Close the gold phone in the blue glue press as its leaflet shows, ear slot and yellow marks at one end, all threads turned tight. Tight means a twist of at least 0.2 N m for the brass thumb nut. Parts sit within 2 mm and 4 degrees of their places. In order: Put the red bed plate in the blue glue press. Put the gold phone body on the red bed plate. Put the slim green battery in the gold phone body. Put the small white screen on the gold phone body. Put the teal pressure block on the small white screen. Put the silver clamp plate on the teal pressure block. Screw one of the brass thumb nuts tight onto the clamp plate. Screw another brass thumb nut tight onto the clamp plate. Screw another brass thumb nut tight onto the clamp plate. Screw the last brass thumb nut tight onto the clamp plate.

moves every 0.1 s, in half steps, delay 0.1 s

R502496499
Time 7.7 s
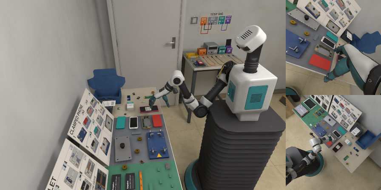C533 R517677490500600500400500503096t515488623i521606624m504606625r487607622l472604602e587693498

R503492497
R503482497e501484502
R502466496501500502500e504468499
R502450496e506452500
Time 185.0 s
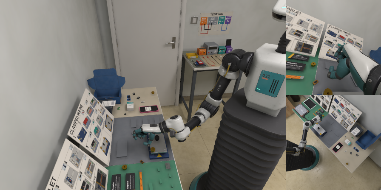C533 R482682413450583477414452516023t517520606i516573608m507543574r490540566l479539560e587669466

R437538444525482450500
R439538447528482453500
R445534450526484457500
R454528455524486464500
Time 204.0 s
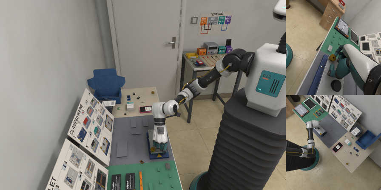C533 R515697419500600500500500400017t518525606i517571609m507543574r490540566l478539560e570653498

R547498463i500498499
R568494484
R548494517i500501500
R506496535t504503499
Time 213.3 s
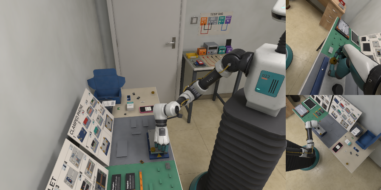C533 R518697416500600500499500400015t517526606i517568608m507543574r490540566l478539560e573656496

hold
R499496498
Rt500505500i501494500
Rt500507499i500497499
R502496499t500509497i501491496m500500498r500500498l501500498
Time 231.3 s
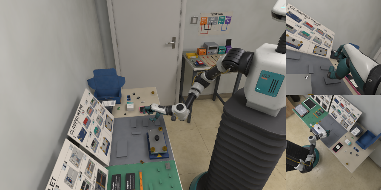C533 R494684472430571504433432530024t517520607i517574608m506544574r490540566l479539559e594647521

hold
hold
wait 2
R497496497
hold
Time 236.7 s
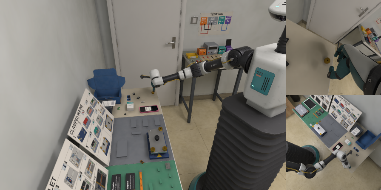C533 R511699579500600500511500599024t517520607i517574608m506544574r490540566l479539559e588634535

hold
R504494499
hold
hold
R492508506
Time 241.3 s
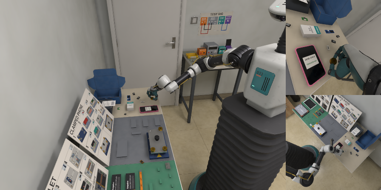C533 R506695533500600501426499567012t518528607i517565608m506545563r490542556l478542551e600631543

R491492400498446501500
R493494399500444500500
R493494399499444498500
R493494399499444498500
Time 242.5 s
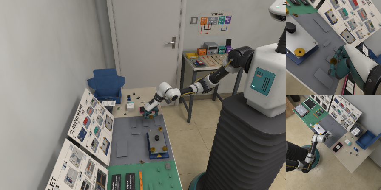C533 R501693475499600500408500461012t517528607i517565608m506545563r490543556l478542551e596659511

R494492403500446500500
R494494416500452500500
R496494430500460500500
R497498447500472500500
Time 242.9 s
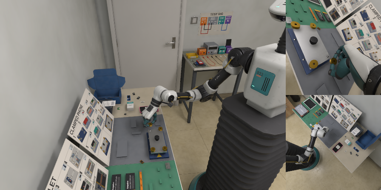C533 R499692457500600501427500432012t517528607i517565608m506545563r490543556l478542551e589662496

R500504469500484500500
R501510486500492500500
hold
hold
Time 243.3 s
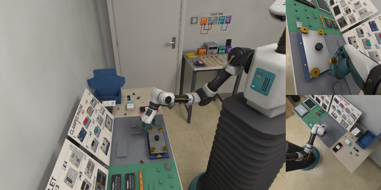C533 R499694451500600501435500424012t517528607i517565608m506545563r490543556l478542551e588663492

hold
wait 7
R503498500
hold
hold
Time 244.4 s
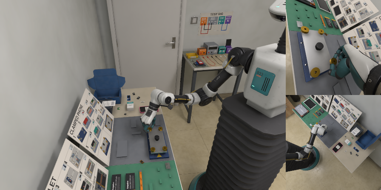C533 R499694452500600500435500424012t517528607i517565608m506545563r490543556l478542551e588663492

hold
R500498503
R501498507499500498500
R502500512
R502500512
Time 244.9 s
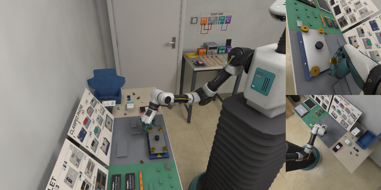C533 R499695453500600500435500424012t517528607i517565608m506545563r490543556l478542551e588662494

R501502507498502501500
R501504502
R502506499
R503506497
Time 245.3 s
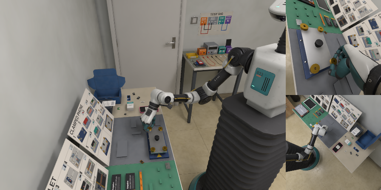C533 R499696454500600499434499425012t517528607i517565608m506545563r490543556l478542551e588662495

hold
hold
R502500499502516499500
R502498499502530499500
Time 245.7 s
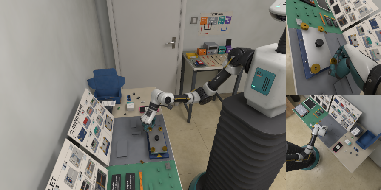C533 R499696454500600499432500427012t517528607i517565608m506545563r490543556l478542551e589663495

R502498499500540500500
R503498500500542500500
R503498500500542500500
R503498500501538502500t501504498i501495498
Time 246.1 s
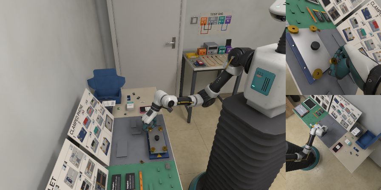C533 R499696454500600499415500448012t516528607i517565608m506545563r490543556l478542551e593666490

R503498500501526502500t500501499i500498499
R506500500502510499500t500499500i500501500
R519498497502490499500t500496501i500503500
R527498498502476499500i500502500
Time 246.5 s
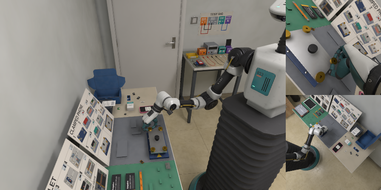C533 R499696454500600500409500458014t516527607i517567608m506545563r490543556l478542551e595667487

R510500521500470500500t500498500
R481500542500468500500
R466500521500468500500i500494498
R472496476500468500500
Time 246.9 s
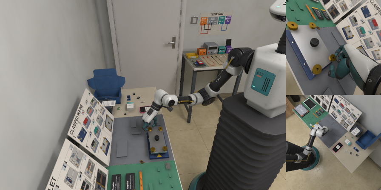C533 R498697459500600500421500439018t516524607i517569608m506545563r490543556l478542551e591663496

R505494441498470501500i500499500m500499504r500499502l500499501
R536494441500472500500t500501500i500501500m500498507r500498506l500499503
R546496480500480500500t502503499m500499507r500498506l500499504
R528496524t503503498
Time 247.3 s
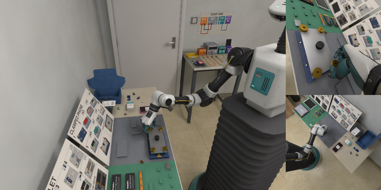C533 R501696450500600500434500425016t516525607i517568608m506543569r490541561l478541554e590664491

R491498557500498500500t501501499m500500503r500500502l500500503
R461498554m500500503r500500502
R454500520r500500502
R474500472i500494498r500500502l501500501
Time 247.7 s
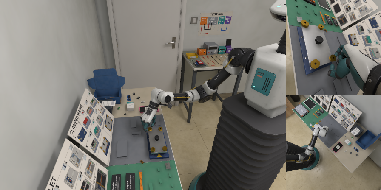C533 R497697458500600500434500425016t517526606i517570608m506543573r490541564l478541557e587661498

R512494440i500498500r500500502
R543494443m500500501l500500501
R550496479t503502500i500501500l500499501
R530496519t504503499
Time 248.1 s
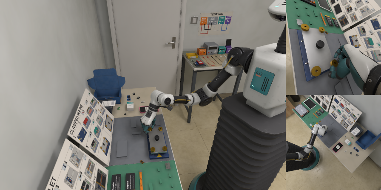C533 R502696451500600500434500425016t516525607i517568608m506543574r490541565l478540558e590664491

R491498555t501501500
R460498555l501500501
R454500520i500496500
R472500474i500494499l500499501
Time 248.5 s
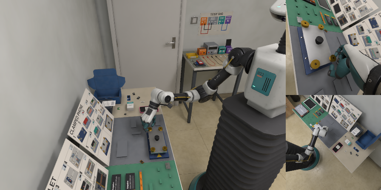C533 R498696458500600500434500424017t517526607i517571608m506543574r490541566l479540559e589661499

R514498439
R543494443
R550496481i500501500
R531496524t503505498
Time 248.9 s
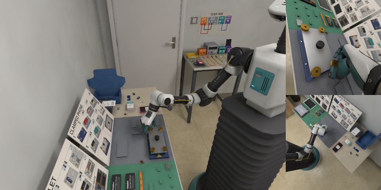C533 R500697451500600500434500425018t516523607i517568608m506543574r490541566l478539560e588663491

R491498555t501502499
R460498552
R455500518t500499500i500496499
R474500472i500493498
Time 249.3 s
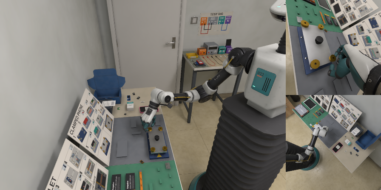C533 R498697458500600500434500425016t518526606i517571608m506543574r490541566l478539560e588661499

R513496442i500498499
R543494443
R549496480i500501501
R528496521t503504499
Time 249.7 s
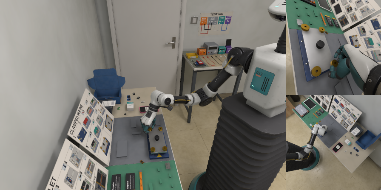C533 R501696450500600500434500425017t517524607i517568607m506543574r490541566l478539560e590664491

R490498556t501501500
R461498554
R456502519t499500500
R474500472i500494498
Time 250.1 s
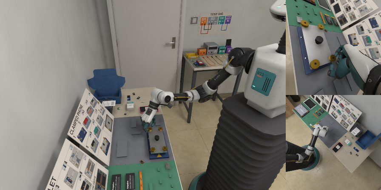C533 R497697459500600500434500425016t518525606i517570608m506543574r490541566l478539560e587660498

R512496440i500498499
R543494443
R551496480
R531498521t505504498
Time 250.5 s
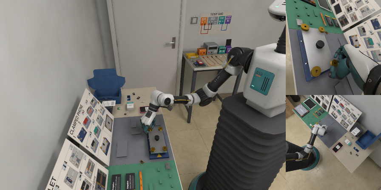C533 R501697451500600500434500425016t516524607i517568608m506543574r490541566l478539560e590664491

R491498555t502501499
R460498552t501500500
R453500522t499500500
R474502475
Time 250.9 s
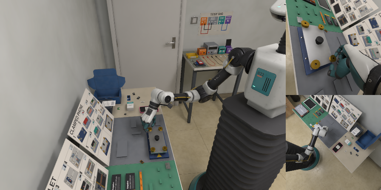C533 R498697458500600500434500424017t518526606i517571608m506543574r490541566l478539560e589661499

R512496440
R543494443
R550496479
R529496522t504503498
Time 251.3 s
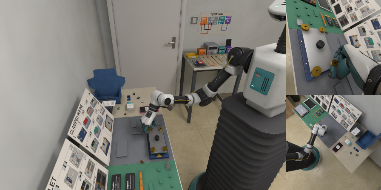C533 R501697451500600500434500425016t516525607i517568608m506543574r490541566l478539560e590664491

R491498555t501501500
R460498552
R451502520
R474502475
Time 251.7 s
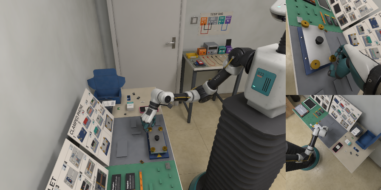C533 R497697458500600500434500425016t517526607i517569608m506543574r490541566l478539560e587661498

R513496442
R543494443
R549494480
R530496519t503503498
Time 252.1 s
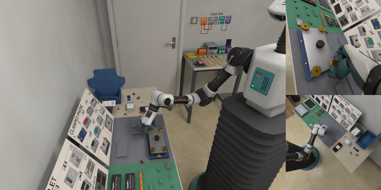C533 R501697451500600500434500425016t517525607i517568608m506543574r490541566l478539560e590664491

R491498555t501501499
R461498554
R453500522
R475500474
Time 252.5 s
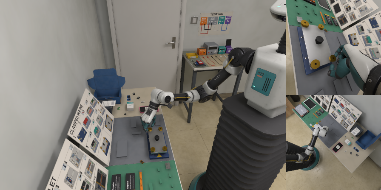C533 R497697458500600500434500425016t517526606i517569608m506543574r490541566l478539560e587661498

R512496440
R542494438
R542496454
R521496472
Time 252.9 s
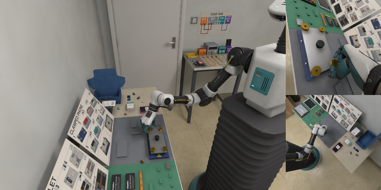C533 R500697451500600500434500425017t516524607i517568608m506543574r490541566l478539560e588663491

R502498493
hold
hold
hold
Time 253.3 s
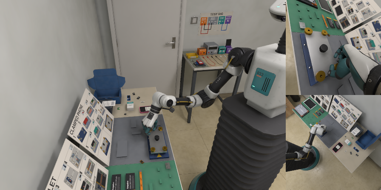C533 R501697448500600500434500425015t517525606i517568608m506543574r490541566l478539560e590665489

R511496522
R513496547
R491498560
R463498549
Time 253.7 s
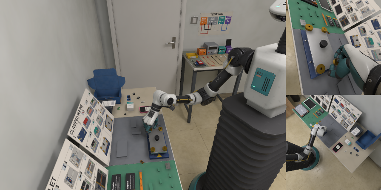C533 R502697455500600499435499424018t517525606i517573609m506543574r490541566l478539560e591663497

R456500516
R474500472i500494498
R511496441i500499500
R543494445
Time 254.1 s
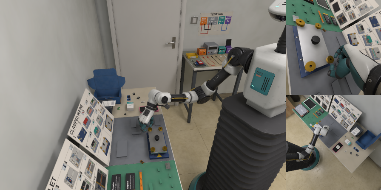C533 R495697455500600500434500425016t517525606i517568607m506543574r490541566l478539560e586661495

R550496479
R530498519
R491500555
R461498554
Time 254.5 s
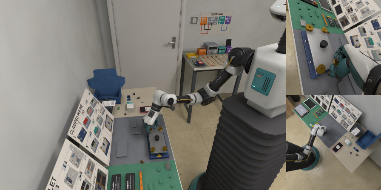C533 R502697454500600499435499424017t517525606i517572609m506543574r490541566l478539560e591663497

R456500519
R474500472i501494498
R512496440i500498499
R543494443i499500500
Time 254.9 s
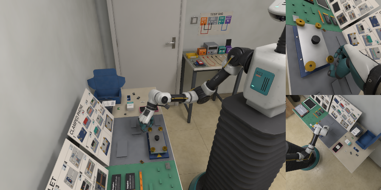C533 R495697455500600500434500425016t517525606i517568607m506543574r490541566l478539560e586661495

R550496479i500501501
R528498521
R491498555
R461498554
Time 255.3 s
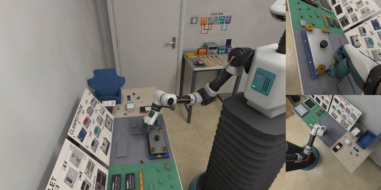C533 R502697454500600500434500425016t517525606i517570608m506543574r490541566l478539560e591664494

R456500519
R474500472i500494497
R512496440i500498499
R543494443
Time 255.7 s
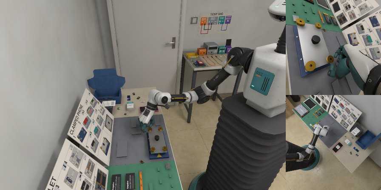C533 R495697455500600500434500425016t517525606i517568607m506543574r490541566l478539560e586661495

R550496479
R528498521
R490500556
R461498554
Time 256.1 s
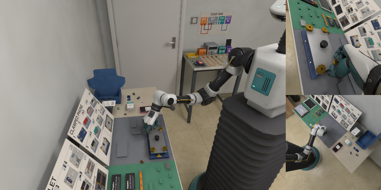C533 R503697453500600500434500425016t517525606i517569608m506543574r490541566l478539560e591664494

R454500520
R475500474
R512496440
R543494443
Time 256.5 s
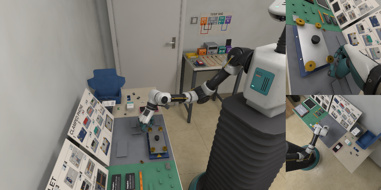C533 R496697454500600501434501425017t515524607i517568608m506543574r490541566l478539560e586662493

R550496479
R530498519
R491498555
R461498554
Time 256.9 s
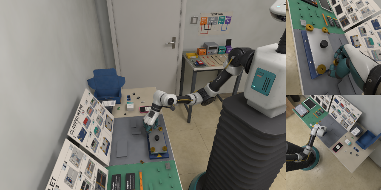C533 R502697454500600499435499424017t517525606i518571608m506543574r490541566l478539560e591663497

R453500522
R474502475i500494498
R512496440
R543494443i500500501
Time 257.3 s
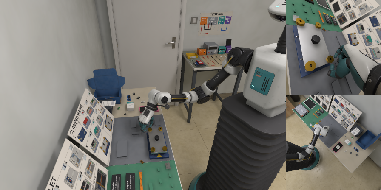C533 R495698455500600500434500425016t517525606i517568607m506543574r490541566l478539560e586661495

R549496480i500501501
R529496522
R491498555
R461498554
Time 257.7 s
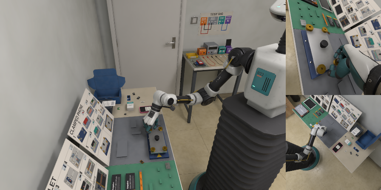C533 R502697454500600499435499424017t517525606i518572609m506543574r490541566l478539560e591663497

R453500519
R472500474i500494498
R512496440
R543494443
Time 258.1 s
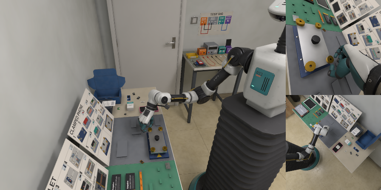C533 R495698455500600500434500425016t517525606i517568608m506543574r490541566l478539560e586661495

R550496479
R529498522
R491500557
R461498554
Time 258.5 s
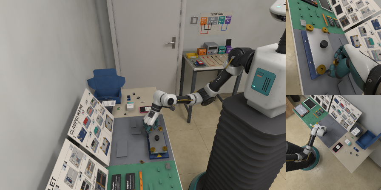C533 R502697454500600499435499424017t517525606i517572608m506543574r490541566l478539560e591663497

R454500520
R474500472
R513496442
R542494444
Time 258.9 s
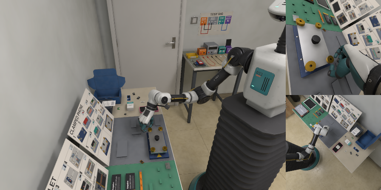C533 R496698454500600500434501425018t515522607i517568608m506543574r490541566l478539560e586662492

R550496481
R529496522
R491498555
R461498554
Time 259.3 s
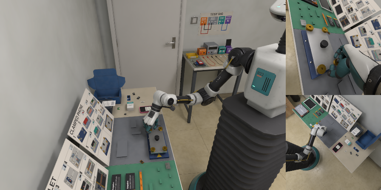C533 R502697454500600499435499424017t517525606i517572608m506543574r490541566l478539560e591663497

R454500520i500497499
R474500475i500494498
R512496440i500499500
R543494443
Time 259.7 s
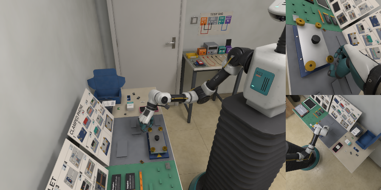C533 R496698454500600500434501425018t515523607i517568607m506543574r490541566l478539560e586662493

R550496479
R530498519
R491500555
R460500555
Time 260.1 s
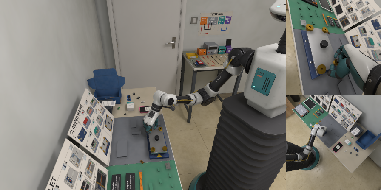C533 R502697454500600499435499424017t517525606i518571608m506543574r490541566l478539560e591663497

R451500523
R471500478i500494498
R511496441
R542494438
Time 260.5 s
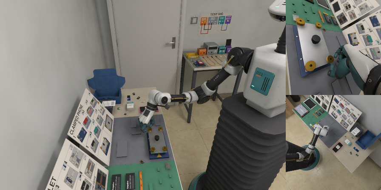C533 R496698454500600500434500425018t514523607i517568607m506543574r490541566l478539560e586662493

R543496455i500500501
R524494472
hold
hold
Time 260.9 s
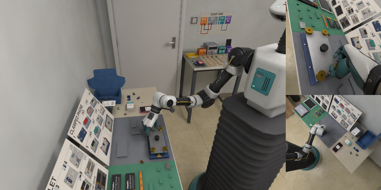C533 R502697448500600500434500425016t517525606i517568608m506543574r490541566l478539560e590665489

hold
hold
R508496522
R512496545
